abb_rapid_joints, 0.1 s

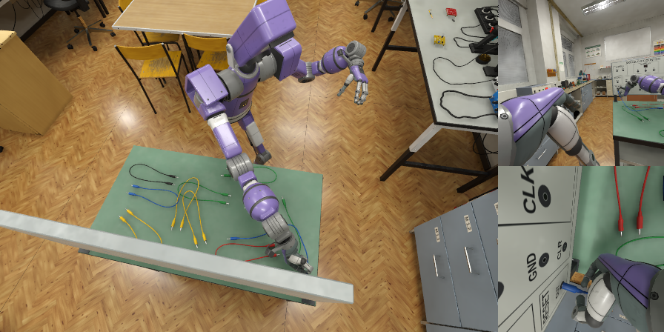R joints 83 9 7 49 13 -65 151, 796 -288 120, 96 22 -15, -12 -14 -98, 8, tips 17 30 106, 18 63 108, 6 43 71, -10 40 63. L joints 18 43 51 118 103 -85 -2, 377 344 227, 21 -62 -75, -88 21 -42, 96, tips 15 12 123, 21 -106 124, 4 -106 125, -13 -107 122. Torso joints 432. Base. Camera 748 -471 1018, -41 27 -87, 61 79 -4
T_ROB_R: MoveAbsJ [83.3,8.7,7.5,49.2,13.0,-64.8,150.7], vmax, fine, tool0;
T_ROB_R: g_MoveTo 8.1;
T_ROB_R: Set_thumb [16.9,30.0,106.3];
T_ROB_R: Set_index [17.6,63.4,108.2];
T_ROB_R: Set_middle [6.4,42.7,71.5];
T_ROB_R: Set_ring [-10.3,40.0,63.4];
T_ROB_L: MoveAbsJ [18.4,42.9,51.3,118.4,103.1,-84.9,-2.1], vmax, fine, tool0;
T_ROB_L: g_MoveTo 96.0;
T_ROB_L: Set_thumb [15.0,12.0,123.1];
T_ROB_L: Set_index [21.1,-105.7,124.2];
T_ROB_L: Set_middle [4.0,-106.2,125.3];
T_ROB_L: Set_ring [-12.5,-106.9,121.5];
Set_torso [431.6];
Set_base [0.0,0.0,0.0];

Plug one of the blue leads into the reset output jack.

T_ROB_R: MoveAbsJ [83.3,8.7,7.5,49.2,13.0,-64.7,150.7], vmax, fine, tool0;
T_ROB_R: g_MoveTo 6.8;
T_ROB_R: Set_thumb [17.1,30.4,106.1];
T_ROB_R: Set_index [17.6,62.3,108.2];
T_ROB_R: Set_middle [6.4,43.7,73.1];
T_ROB_R: Set_ring [-10.3,40.4,65.1];
